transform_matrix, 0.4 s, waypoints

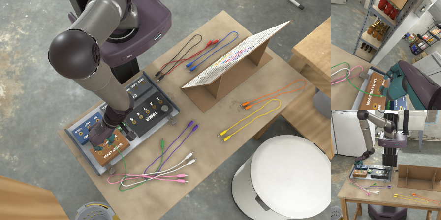R 273 -277 106, 3 -7 -100, -14 -99 7, 11, tips 15 29 124, 15 66 125, 6 44 74, -10 41 66, -21 39 60. Base. Camera 677 -249 1149, -33 21 -92, 63 77 -5
matrix: 0.990 -0.140 0.025 0.273 -0.138 -0.988 -0.072 -0.277 0.035 0.068 -0.997 0.106; gripper: 0.011; thumb: 0.015 0.029 0.124; index: 0.015 0.066 0.125; middle: 0.006 0.044 0.074; ring: -0.010 0.041 0.066; little: -0.021 0.039 0.060
base: 0.000 0.000 0.000

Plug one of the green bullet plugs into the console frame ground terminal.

matrix: 0.994 0.114 0.002 0.258 0.114 -0.994 0.005 -0.255 0.003 -0.004 -1.000 0.096; thumb: 0.014 0.028 0.124; index: 0.015 0.067 0.126; little: -0.022 0.039 0.060
